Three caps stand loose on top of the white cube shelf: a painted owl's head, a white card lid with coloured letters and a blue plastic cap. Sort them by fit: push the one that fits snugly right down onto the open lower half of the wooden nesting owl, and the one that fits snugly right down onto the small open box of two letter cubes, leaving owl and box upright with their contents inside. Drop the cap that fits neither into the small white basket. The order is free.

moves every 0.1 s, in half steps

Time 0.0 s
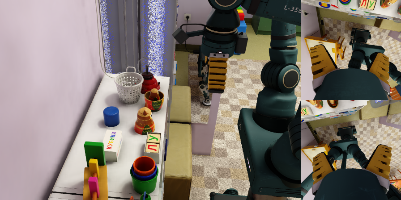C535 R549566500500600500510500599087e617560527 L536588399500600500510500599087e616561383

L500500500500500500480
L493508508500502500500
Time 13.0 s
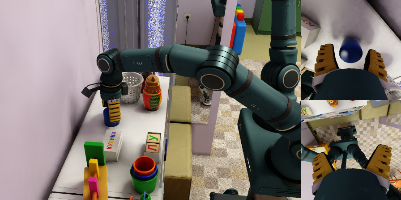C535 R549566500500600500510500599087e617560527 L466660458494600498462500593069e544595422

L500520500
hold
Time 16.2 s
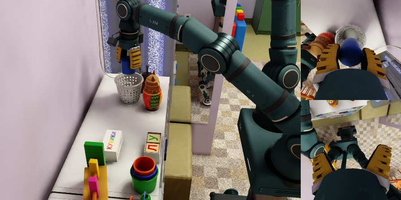C535 R549566500500600500510500599087e617560527 L480630495495600495432500573050e550597449

L500528500
L501538497
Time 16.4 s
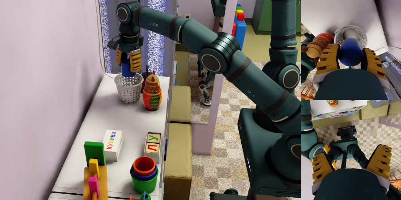C535 R549566500500600500510500599087e617560527 L480633495495600495432500573050e550597448

L499540498
L499538498
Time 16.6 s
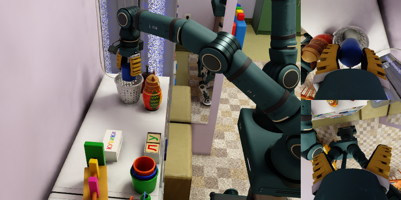C535 R549566500500600500510500599087e617560527 L480637495495600495432500573050e550596447

L500532500
L500518500
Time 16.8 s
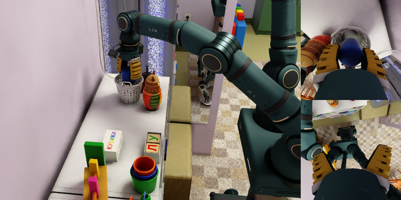C535 R549566500500600500510500599087e617560527 L480641495495600495432500573050e550595446

hold
hold
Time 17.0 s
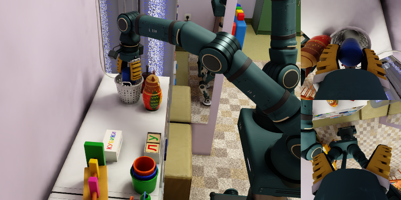C535 R549566500500600500510500599087e617560527 L480641495495600495432500573050e550595446

hold
L500500500500500500514
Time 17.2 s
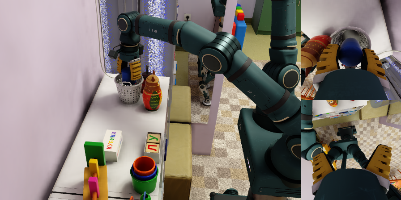C535 R549566500500600500510500599087e617560527 L480641495495600495432500573050e550595446

hold
hold
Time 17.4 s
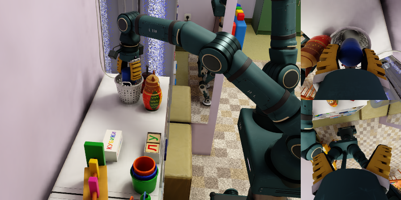C535 R549566500500600500510500599087e617560527 L480641495495600495432500573050e550595446

hold
hold
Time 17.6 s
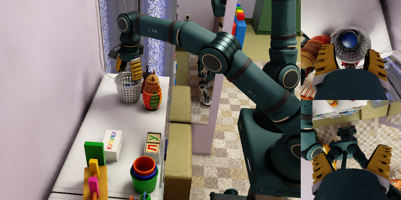C535 R549566500500600500510500599087e617560527 L480641495495600495432500573066e550595446

hold
hold
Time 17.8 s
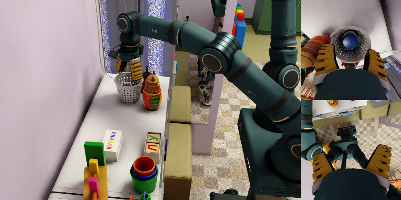C535 R549566500500600500510500599087e617560527 L480641495495600495432500573066e550595446

hold
L498484488502496499500
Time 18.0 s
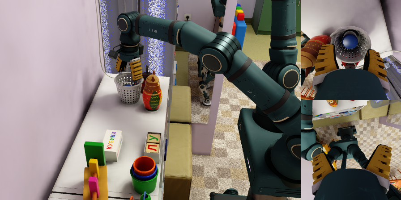C535 R549566500500600500510500599087e617560527 L481641495495600495432500573066e550595446

L497470468502492499500
L491470435502484499500
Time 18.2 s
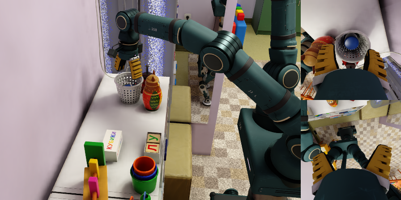C535 R549566500500600500510500599087e617560527 L480637490495600496429500570066e550594444

L488478409502476499500
L486484396502472499500e505464427
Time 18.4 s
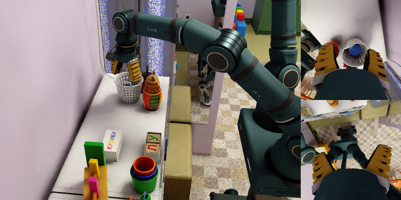C535 R549566500500600500510500599087e617560527 L479636482496600496424500565066e551590438

L485488393502470499500e505470427
L485492390504470498500e508474433
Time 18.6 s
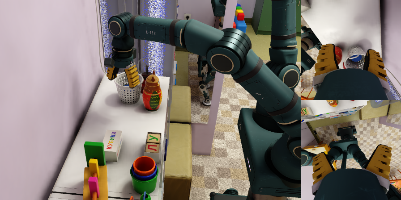C535 R549566500500600500510500599087e617560527 L477634468497600496416499554066e551586430

L486498392504472498500
L486508395502474499500
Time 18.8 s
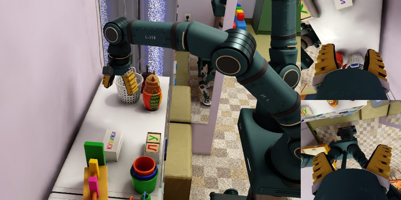C535 R549566500500600500510500599087e617560527 L475634456498600497411499545066e552584423

L486522395502472499500
L486538399502470499500
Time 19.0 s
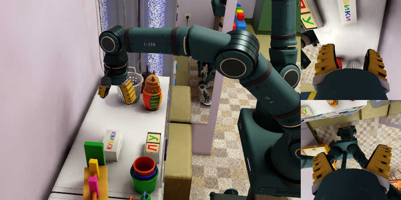C535 R549566500500600500510500599087e617560527 L474637445498600498406499535066e553583417

L487550403502470499500
L488556412504472498500
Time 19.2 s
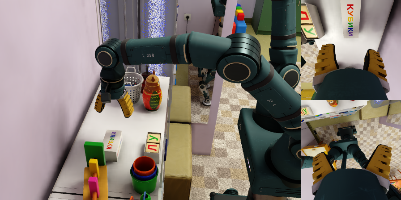C535 R549566500500600500510500599087e617560527 L472642438499600499404499527066e553583413

L490556420504474498500
L491548435502478499500
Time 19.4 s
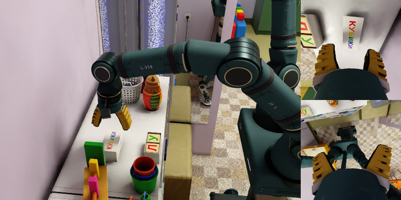C535 R549566500500600500510500599087e617560527 L471649427500600500401500515066e552584409

L495532455500484500500
L498516479
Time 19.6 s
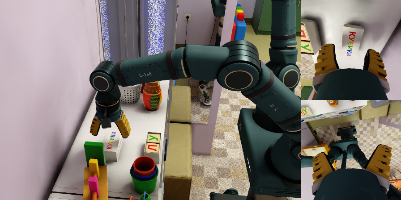C535 R549566500500600500510500599087e617560527 L470652423500600500401500510066e551584407

hold
hold
